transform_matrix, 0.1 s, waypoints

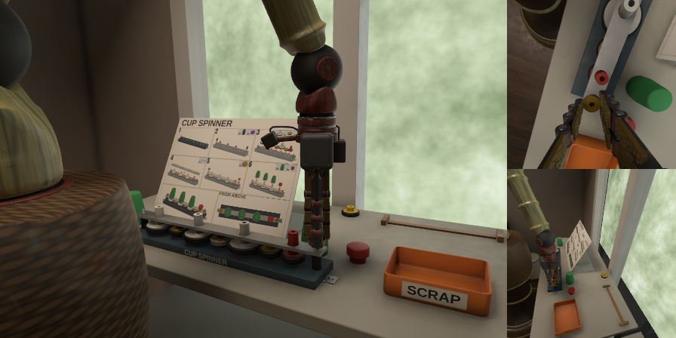R 307 -384 89, 0 0 -100, 99 16 0, 27. Camera -302 -488 338, 92 33 -21, 33 -94 -4
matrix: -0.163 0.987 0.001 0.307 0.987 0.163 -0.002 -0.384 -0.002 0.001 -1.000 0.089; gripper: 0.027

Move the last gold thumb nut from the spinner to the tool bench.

matrix: -0.628 0.778 0.000 0.308 0.778 0.628 0.000 -0.383 -0.001 0.000 -1.000 0.088; gripper: 0.022
